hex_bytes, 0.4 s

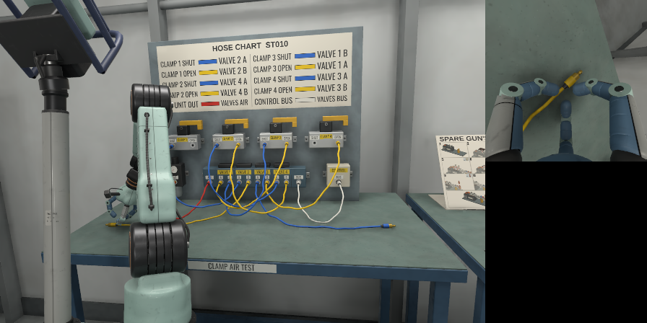R -480 434 1185, -49 87 8, -28 -25 93, 24, tips 0 -20 133, 17 10 133, -18 10 133. Base. Camera 463, -1 19 98, 100 4 0

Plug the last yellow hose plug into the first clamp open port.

80181387882381F790D3E800800800800800800800800800800800800
